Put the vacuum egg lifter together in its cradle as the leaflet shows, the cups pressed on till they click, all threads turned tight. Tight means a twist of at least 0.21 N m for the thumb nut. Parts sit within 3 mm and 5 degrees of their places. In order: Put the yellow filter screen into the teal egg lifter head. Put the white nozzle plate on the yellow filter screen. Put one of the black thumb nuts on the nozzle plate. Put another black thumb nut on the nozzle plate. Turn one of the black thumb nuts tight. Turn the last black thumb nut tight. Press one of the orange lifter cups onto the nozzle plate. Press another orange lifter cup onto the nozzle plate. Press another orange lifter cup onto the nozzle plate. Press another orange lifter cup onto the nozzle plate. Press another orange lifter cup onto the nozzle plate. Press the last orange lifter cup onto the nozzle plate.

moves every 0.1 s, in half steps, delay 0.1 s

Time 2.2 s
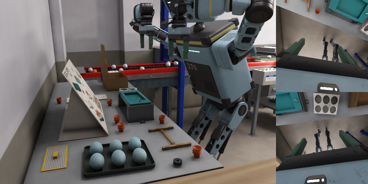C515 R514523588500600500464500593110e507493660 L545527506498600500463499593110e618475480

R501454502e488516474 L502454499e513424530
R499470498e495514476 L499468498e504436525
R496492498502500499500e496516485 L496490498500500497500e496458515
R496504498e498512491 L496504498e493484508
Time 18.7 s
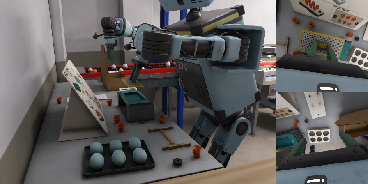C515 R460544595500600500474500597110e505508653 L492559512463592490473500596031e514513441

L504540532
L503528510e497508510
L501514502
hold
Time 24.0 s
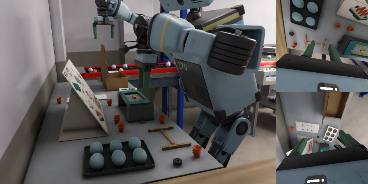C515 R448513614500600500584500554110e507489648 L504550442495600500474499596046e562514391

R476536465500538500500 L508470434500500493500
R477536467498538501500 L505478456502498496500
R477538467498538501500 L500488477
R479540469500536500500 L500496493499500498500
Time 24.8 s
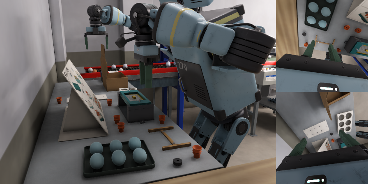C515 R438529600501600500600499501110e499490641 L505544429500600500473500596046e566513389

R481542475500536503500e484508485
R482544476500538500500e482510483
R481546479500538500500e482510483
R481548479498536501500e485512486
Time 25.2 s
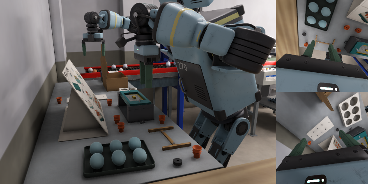C515 R434539594500600500596500473110e496492637 L505544429500600500473500596046e566513389

R481548479498536501500e482512483
R481548482500538500500e483510480 L500502500
R481546482500538500500
R483548480500536500500
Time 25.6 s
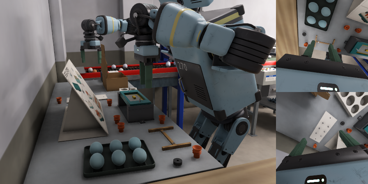C515 R430549590500600500585500447110e492495633 L505544429500600500473500596046e566513389

R484548482498536501500
R482550483498538501500
R484550485501538502500
R484550485501536502500
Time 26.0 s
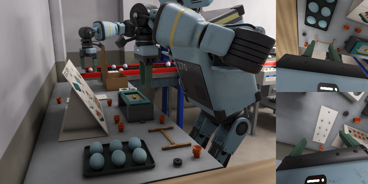C515 R426560586500600500567500425110e488498629 L505544429500600500473500596046e566513389

R485550486500536500500
R485550486498536501500
R486552488498538501500
R488552491500536500500e487516480
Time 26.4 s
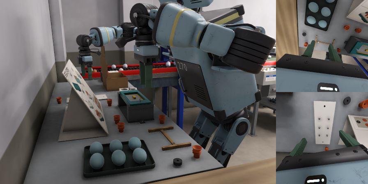C515 R423569584500600500547500412110e486502626 L505544429500600500473500596046e566513389

R491548494500526500500e490514483
R495542496500518500500
R499528498
R500512500
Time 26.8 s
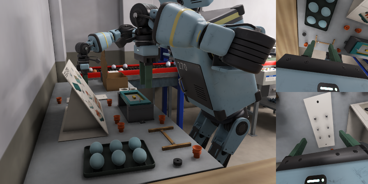C515 R421580582501600500527500404110e483506622 L505544429500600500473500596046e566513389

hold
R500502500
hold
hold
R500500500
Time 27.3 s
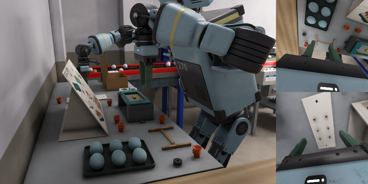C515 R421581582500600500527500404110e483506622 L505544429500600500473500596046e566513389

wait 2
R502526499
R505552496500502500500
R505566496
R505566496
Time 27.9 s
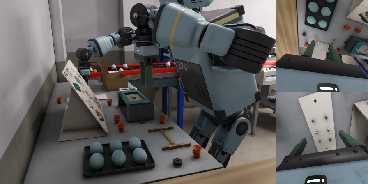C515 R422590582501600500526500403110e482510621 L505544429500600500473500596046e566513389

R503560498
R502546499
R500528500
R500512500
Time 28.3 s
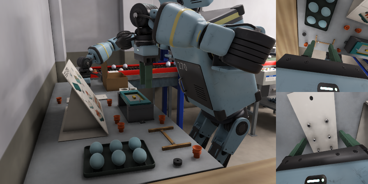C515 R422600581501600500526500403110e481516620 L505544429500600500473500596046e566513389

R500504500
R500504500
hold
hold
R500502500501500502460
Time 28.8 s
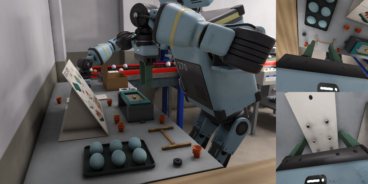C515 R422601581500600500526500403110e481516620 L505544429500600500473500596046e566513389

R500502500501500502460
R498502501500500500460
R500502503500500500490
R500502503500500500490
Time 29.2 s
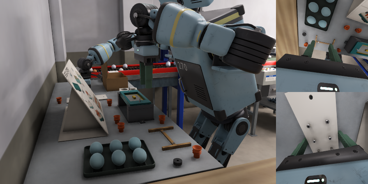C515 R422601581500600500526500403099e481516620 L505544429500600500473500596046e566513389

R500502500500500500490
R500502500
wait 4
R500476500
R500448500500502500500
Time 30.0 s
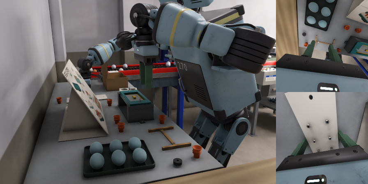C515 R422601581500600500526500403099e481516620 L505544429500600500473500596046e566513389

R500424500500506500500e507456510
R509418498500512500500
R523410497500524500500
R538404494500534500500
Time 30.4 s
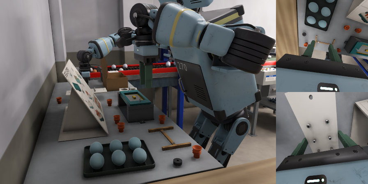C515 R423588581500600500521500402099e483508622 L505544429500600500473500596046e566514389

R556410488500538500500
R571424481500538500500
R582438473500540500500e532454529
R589454465499540498500e524474525
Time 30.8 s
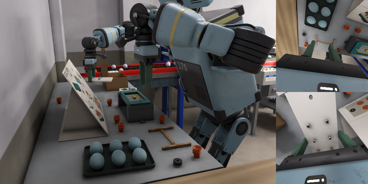C515 R436567578499600500491500400099e491495632 L505544429500600500473500596046e566514389

R594468459499538498500e518492524
R596476455499538498500e514490515
R598486451499538498500e510480503
R597492446499538498500e503478490
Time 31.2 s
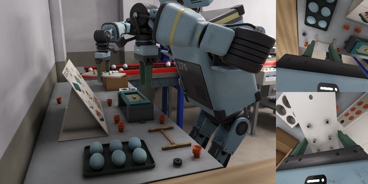C515 R454561571499600500466500406099e494493635 L505544430500600500473500596046e566513389

R595496443499538498500e497476480
R592500440499540498500e493472470
R591502438499538498500e487472457
R590502437500538500500e485468446
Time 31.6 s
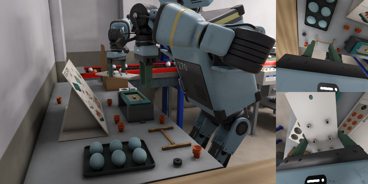C515 R477561558500600500437500422099e493486629 L505544429500600500473500596046e566513389

R589504435500538500500e483466435
R588504434499538498500e486462425
R586502432499538498500
R584500432499538498500e502446400
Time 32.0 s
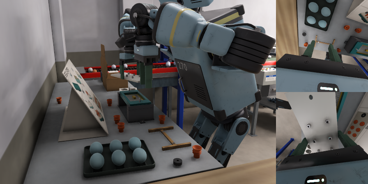C515 R496561544499600500418500443099e490478612 L505544429500600500473500596046e566513389

R571500438499530498500e536410392
R559500448499526498500e582376380
R548500454500524500500e605384377
R535510461498520501500e595420390
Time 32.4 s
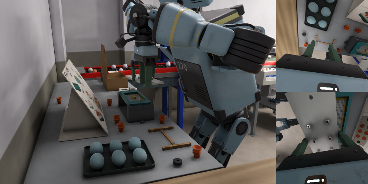C515 R509562533500600501408500461099e498462594 L505544429500600500473500596046e566513389

R525524471498516501500e567460409
R511522484e538482444
R502510496e515496476
R500502500
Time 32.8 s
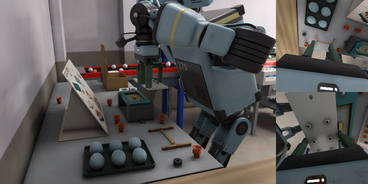C515 R515566527499600500404499472099e513451574 L505544429500600500473500596046e566513389

R500500500
hold
hold
R500500500
R500500500500502500500
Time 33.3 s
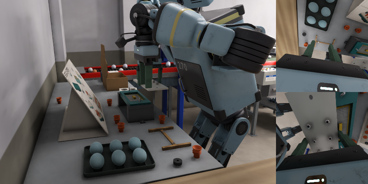C515 R514566527499600500404499472099e513451574 L505544429500600500473500596046e566513389

hold
hold
R482502496
R460504490
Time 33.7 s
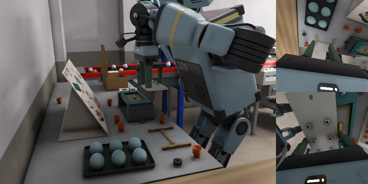C515 R514566527499600500404499473099e513451573 L505544429500600500473500596046e566513389

R441508485500504500500
R430510483
R432512484500504500500
R446514485
